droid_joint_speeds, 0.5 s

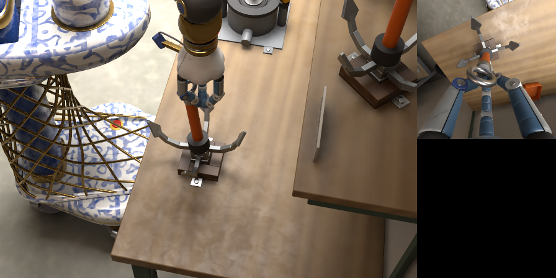R joints 56 30 -9 74 4 77 -85, 309 -459 220, 0 0 -100, 93 36 0, 0, tips 0 -5 146, 4 5 146, -6 3 147. Torso joints 526. Base. Camera 223 -1198 1127, 8 58 -81, 99 -13 0

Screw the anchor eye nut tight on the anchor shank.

[-0.01, 0.00, -0.01, 0.00, 0.01, 0.00, 0.07, 1.00, 0.000, -0.043, 0.023, 0.049, 0.026, 0.034, -0.048, 0.030, 0.036, 0.000, 0.000, 0.000, 0.000]
